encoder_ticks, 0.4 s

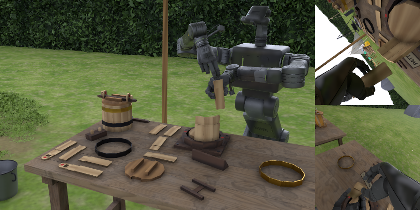R joints 107 17 -77 62 105 -77 20, 560 7 361, -29 23 -93, 80 58 -11, 21, tips 15 29 124, 24 64 125, 6 65 125, -10 40 66, -22 39 59. L joints 93 14 -95 114 13 -98 5, 525 12 262, 78 59 -17, -57 80 17, 38, tips 15 -20 124, 24 -73 125, 7 -73 125, -10 -42 56, -22 -42 51. Torso joints 279. Base. Camera 1741 614 638, -75 -59 -31, -62 78 0
3264,2243,1172,2757,3238,1174,2280,21,15,29,124,24,64,125,6,65,125,-10,40,66,-22,39,59,3104,2203,966,3344,2192,929,2105,38,15,-20,124,24,-73,125,7,-73,125,-10,-42,56,-22,-42,51,279,0,0,2048

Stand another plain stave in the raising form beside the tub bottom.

3237,2251,1170,2790,3229,1193,2287,17,15,32,124,24,62,125,6,63,125,-10,40,65,-21,39,59,3104,2204,966,3344,2191,929,2105,24,16,-30,122,23,-67,124,7,-68,124,-11,-42,56,-21,-42,51,279,0,0,2048
